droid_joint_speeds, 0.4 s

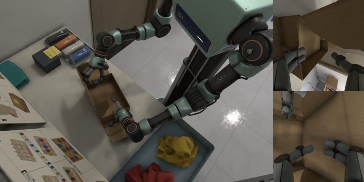R joints -5 1 102 32 -65 -15, 508 -130 191, 51 48 -71, 81 1 59, 23, tips 0 -21 130, 12 20 131, -12 19 130. L joints 8 -4 61 59 -77 73, 433 -6 108, 2 -88 -48, 1 -48 88, 67, tips 0 43 142, 12 -41 143, -12 -42 144. Torso joints 921. Base. Camera 651 416 1080, -33 -40 -86, -88 45 12

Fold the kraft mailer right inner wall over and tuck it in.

[0.34, 0.00, -0.42, 0.02, 0.07, -0.05, 0.81, 0.000, 0.000, 0.000, 0.000, 0.000, 0.000, 0.000, 0.003, 0.001, 0.00, 0.00, 0.00, 0.00, 0.00, 0.00, 0.34, 0.000, 0.000, 0.000, 0.000, 0.000, 0.000, 0.000, 0.000, 0.000, 0.000, 0.000, 0.000, 0.000]
